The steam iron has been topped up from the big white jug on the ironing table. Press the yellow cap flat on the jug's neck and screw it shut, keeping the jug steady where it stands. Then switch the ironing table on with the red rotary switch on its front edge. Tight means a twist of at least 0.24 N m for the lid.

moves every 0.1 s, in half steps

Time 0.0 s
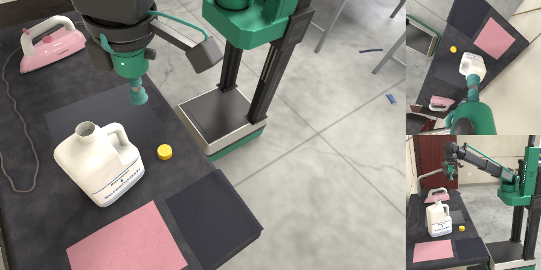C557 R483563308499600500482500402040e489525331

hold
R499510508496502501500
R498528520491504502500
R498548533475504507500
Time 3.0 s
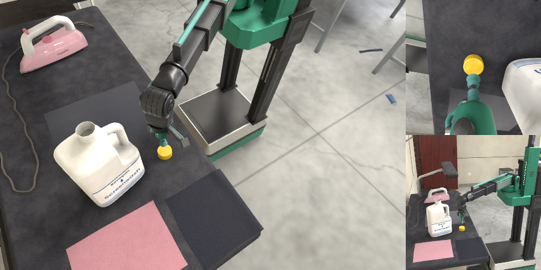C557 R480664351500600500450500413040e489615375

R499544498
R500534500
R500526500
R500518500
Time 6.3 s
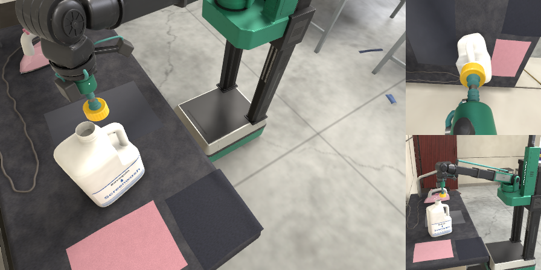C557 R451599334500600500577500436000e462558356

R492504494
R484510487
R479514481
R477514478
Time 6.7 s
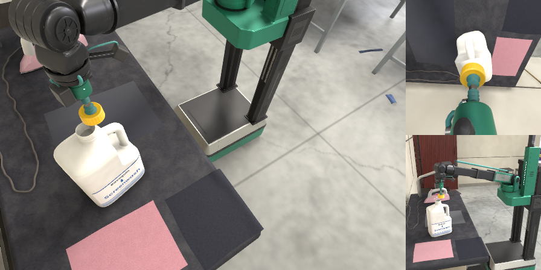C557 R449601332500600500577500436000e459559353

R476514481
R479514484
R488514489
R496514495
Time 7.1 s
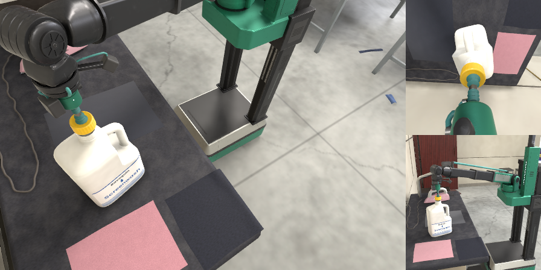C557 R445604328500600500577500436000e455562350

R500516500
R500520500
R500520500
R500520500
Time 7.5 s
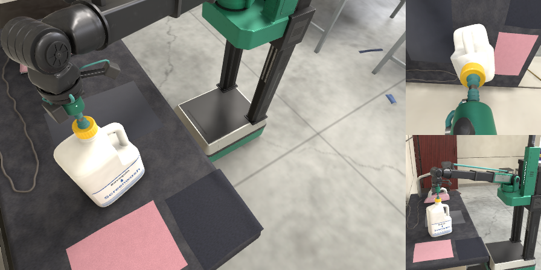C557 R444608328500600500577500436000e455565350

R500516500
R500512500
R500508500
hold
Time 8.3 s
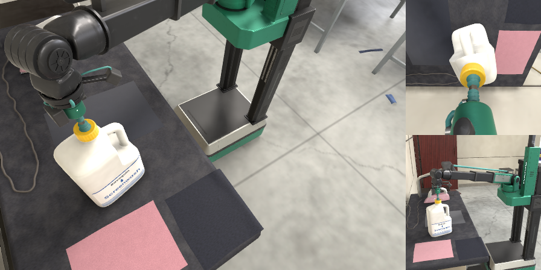C557 R444610328500600500572500431000e455567349

R500518500500566500500
R500518500500570500500
R500518500500574500500
R500518500500574500500
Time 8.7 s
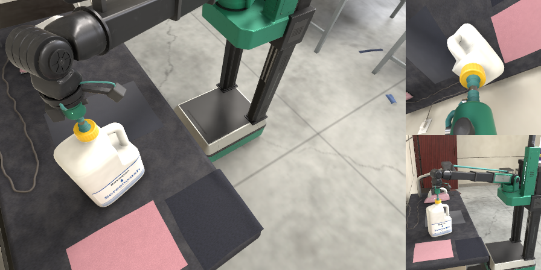C557 R444611328500600500526500403000e455568349

R500518500502572499500
R500520500502572499500
R500520500500572500500
R500518500500572500500
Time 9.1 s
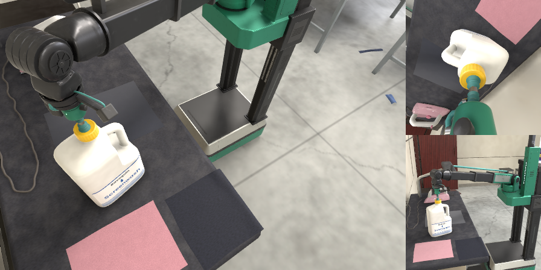C557 R444611327500600500474500403000e455568349

R500518500502572499500
R500518500502572499500
R500520500500572500500
R500520500500572500500
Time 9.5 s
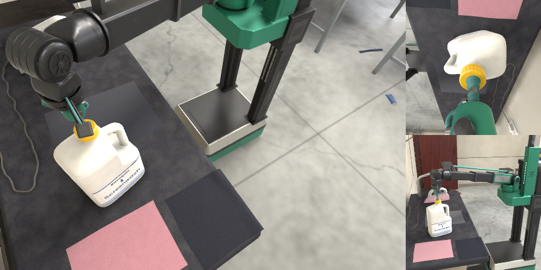C557 R444612327500600500430500429000e455569349

R500520500502572499500
R500518500502572499500
R500520500500572500500
R500520500500574500500
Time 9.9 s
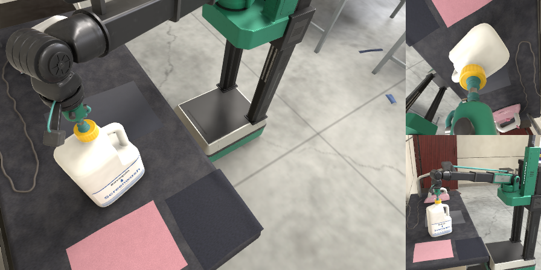C557 R444612328500600500404500473000e455569349

R500518500500572500500
R500520500502570499500
R500520500502572499500
R501520502500574500500
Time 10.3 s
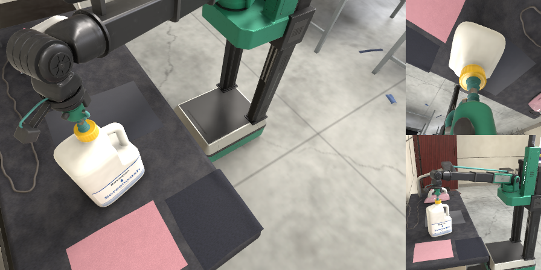C557 R444612328500600500403500525000e454569349

R501520502500572500500
R501520502502572499500
R501520502502572499500
R501518502500572500500
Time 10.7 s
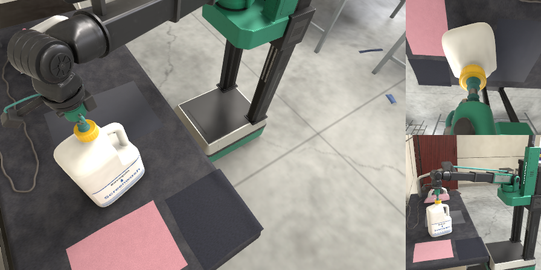C557 R444613328500600500428500570000e454570350

R501520502500572500500
R501520502500572500500
R501520502502572499500
R501520502502572499500
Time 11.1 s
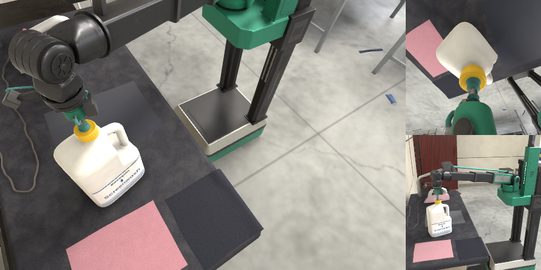C557 R444613328499600500466500594000e455570350

R501520502500572500500
R501520502500572500500
R501520502500572500500
R501520502500574500500
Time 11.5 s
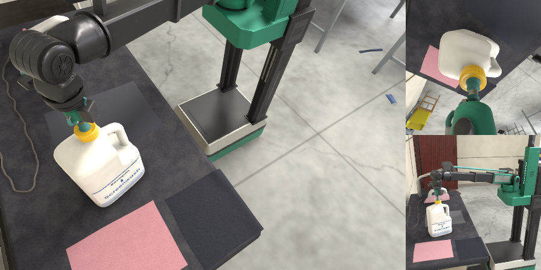C557 R444613328500600500516500599000e455570350

R501520502500574500500
R503520500500574500500
R503520500502566499500
R503522500500558497500
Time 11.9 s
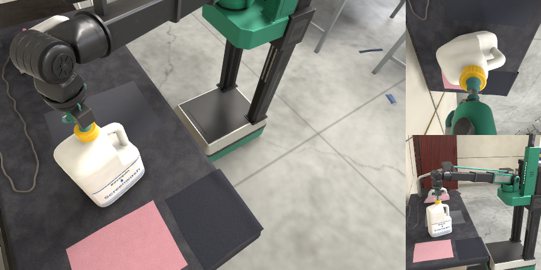C557 R444613328500600500567500574000e455570350

R502522499500534500500
hold
hold
R497504497500500500530
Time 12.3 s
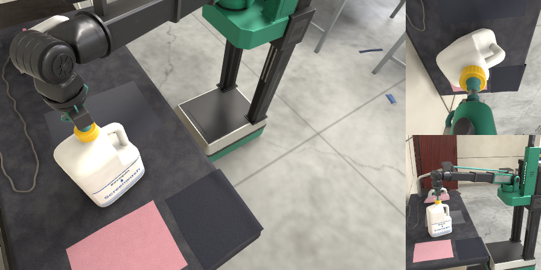C557 R444613328500600500576500564000e455570350

hold
hold
R499504496
hold
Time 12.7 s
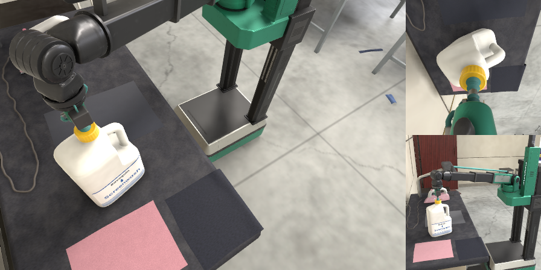C557 R444613328500600500576500565040e455570350

hold
hold
R502500499500502500500
R503490500
R504478502498500501500
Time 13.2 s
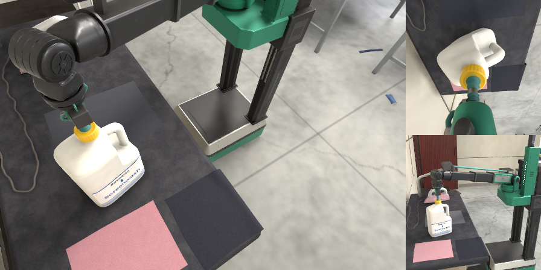C557 R444612328499600500577501564040e455569350

R508464504494496502500
R526454513484488508500
R549450522468482518500
R571456533452478526500
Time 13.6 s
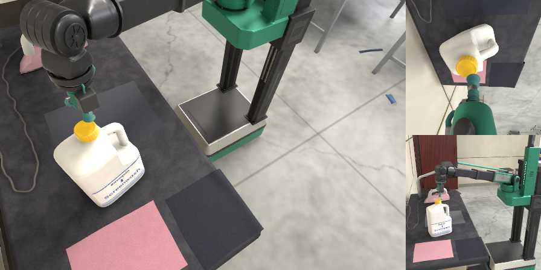C557 R450603330493599487571514569040e464561359

R584474540443476531500
R596492545449472529500
R607506549463470525500
R609520548482470520500
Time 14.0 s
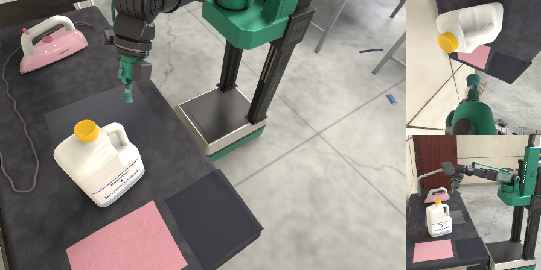C557 R470600340481585451550551570040e488566386

R608532546497470513500
R605544546503470510500
R602552546506468511500
R598560544504468520500
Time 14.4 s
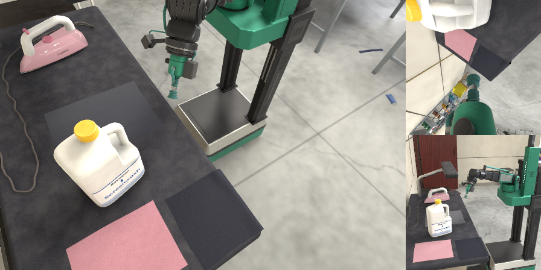C557 R493609350484583447528555579040e507575398

R590566540499468537500
R576570536496468555500
R561564527494468569500
R548556520499468578500
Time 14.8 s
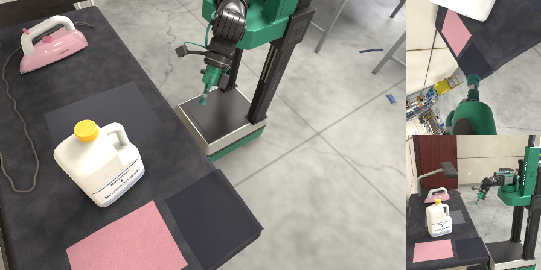C557 R509623357467573440487559580040e528591410

R537550516506470583500
R530546514514472587500
R524544511520476584500
R520544509526480585500
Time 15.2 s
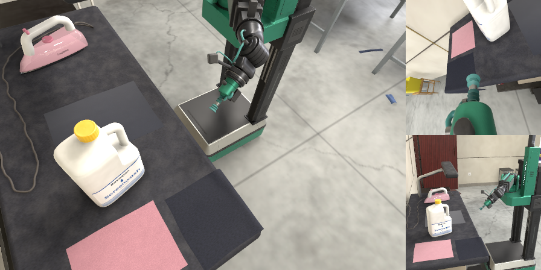C557 R516633360441550436442529576040e544609416

R520548509530486587500
R519552508534492586500
R516560507534500583500
R512572505533504579500
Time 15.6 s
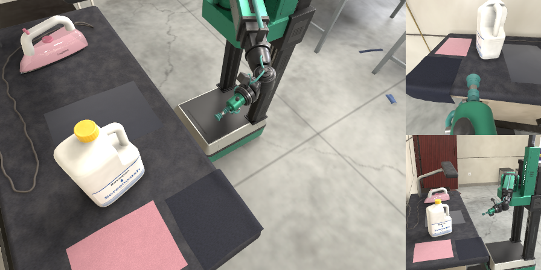C557 R520645362423521440437470571040e555630415

R510582502533508569500
R504580502530508553500
R499566498522506533500
R497542500514504517500
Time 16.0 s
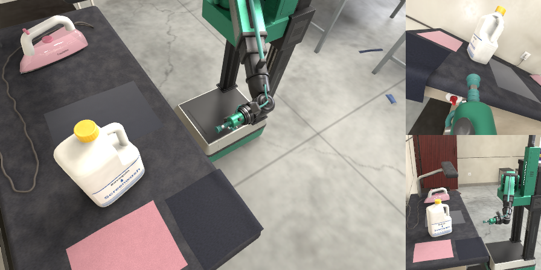C557 R522661362416500446459434563040e559652412

R497518500507502505500
hold
hold
R500500500500500500500
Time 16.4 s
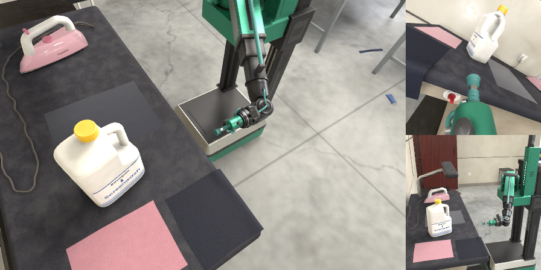C557 R521663362415500447461432562040e559654411

R500504500
R500512500e502512499
R500526500e500526500
R500538500e500538500
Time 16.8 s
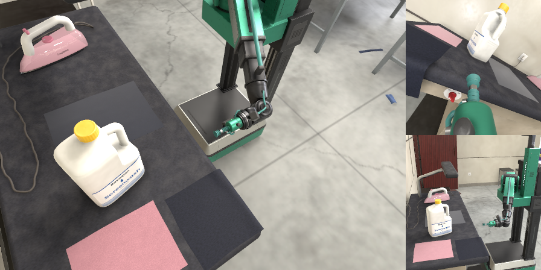C557 R521666362415500447461431562040e559657411

R500546500e500546500
R500558500e502556499
R500550500e502548499
R500546500e500546500
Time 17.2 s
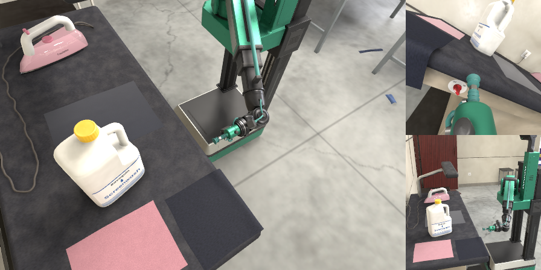C557 R521677362415500447461432562040e559668411

R498540501e500542500
R500542500e500542500
R500544500e500544500
R500544500e500544500
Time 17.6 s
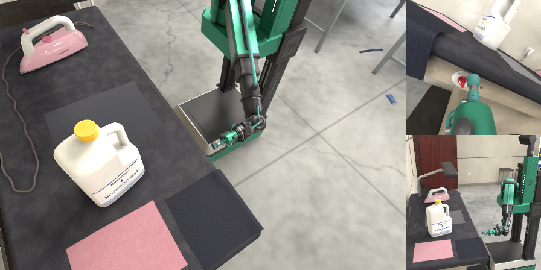C557 R521686362415500447461432562040e559677411

R500536500e500536500
R500536500e497538500
R500540500e500540500
R500540500e500540500
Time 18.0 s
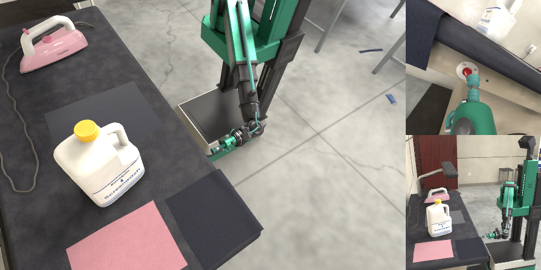C557 R521695362415500447461431562040e559686411

R500538500e500540500
R500536500e500538500
R500528500e500532503
R500516500e500518500
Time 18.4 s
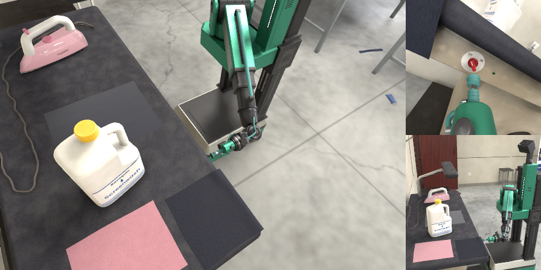C557 R521702362415500447461431562040e559693411

Re500506500
hold
hold
hold
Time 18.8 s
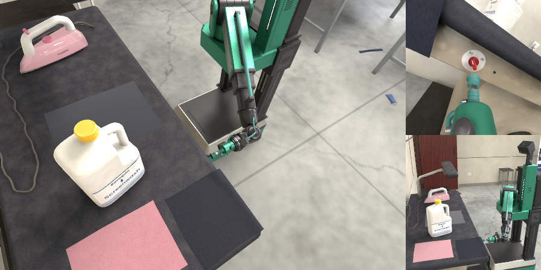C557 R521703362415500447461431562040e559694411

hold
R485500491
R469500481
R460498476
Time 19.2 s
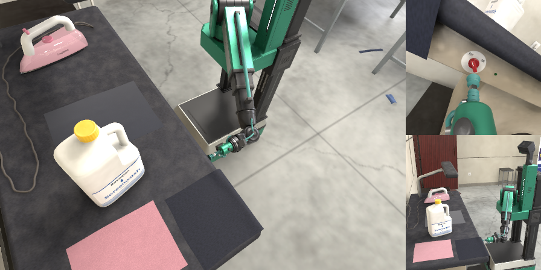C557 R518703360415500447461431562040e556694409

R460498476
R463500476
R468500480
R476500486
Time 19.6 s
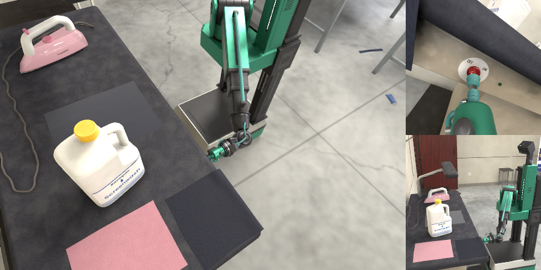C557 R510702355415500447461432562040e550694404

R482500491497500497500
R488500495480500485500
R493502495457500473500
R493502495436500459500
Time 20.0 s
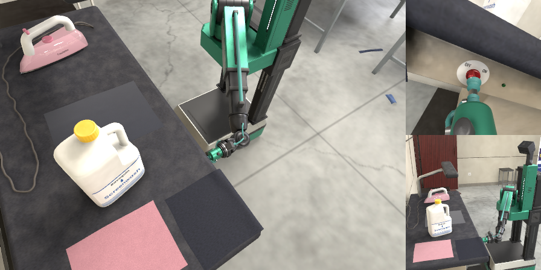C557 R509702354416500446455446571040e549694404

R493502495423500450500
R495500497412500443500
R495502497409500443500
R493502495410500444500
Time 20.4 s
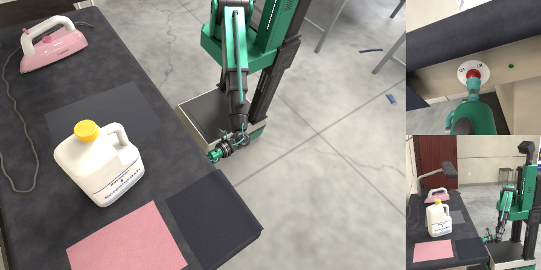C557 R509702354416500446446505584040e549694404

R492502496412500443500
R493502495421500448500
R493502495433500456500
R495500497454500473500
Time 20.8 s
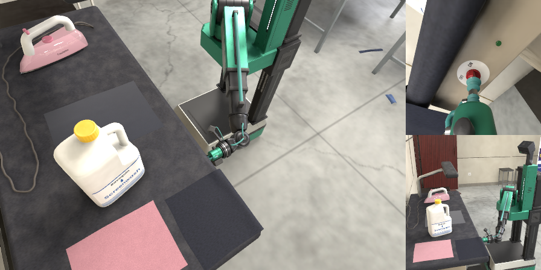C557 R509702354416500446464574557040e548694404

R497502500481500490500
R513502510495500497500
R533500522
R552500532
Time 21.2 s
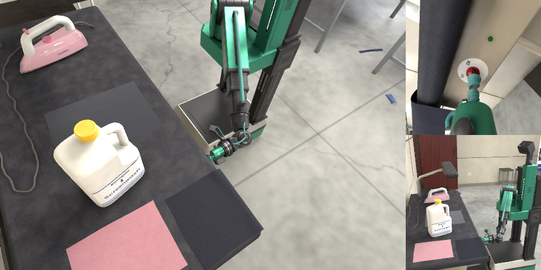C557 R512702356416500446468580551040e551694406

R564500541
R560500539
R549500532
R537500524
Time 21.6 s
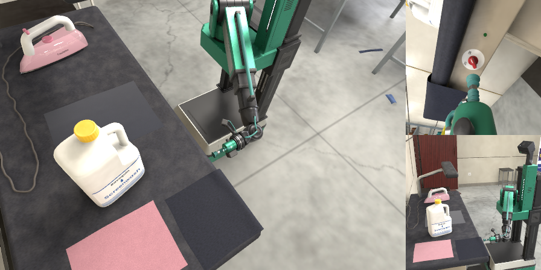C557 R523703363416500446467580550040e561694413

R525500518
R513500510
hold
hold
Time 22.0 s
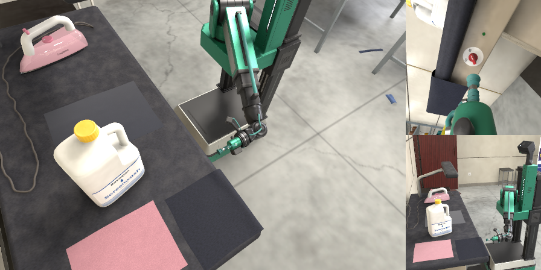C557 R528703367416500446467580551040e564694416

hold
R500500500
hold
hold
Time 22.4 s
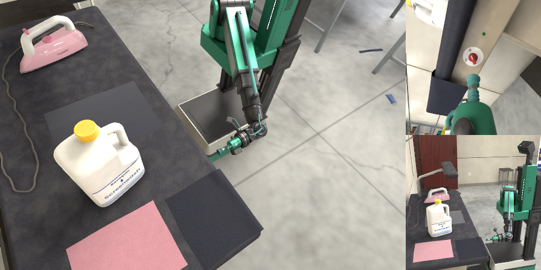C557 R528703367416500446467580551040e564694416

hold
hold
hold
hold
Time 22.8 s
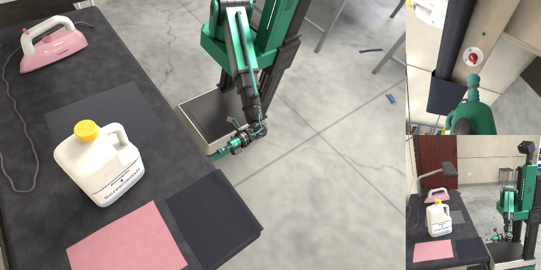C557 R528703367416500446467580551040e564694416

done
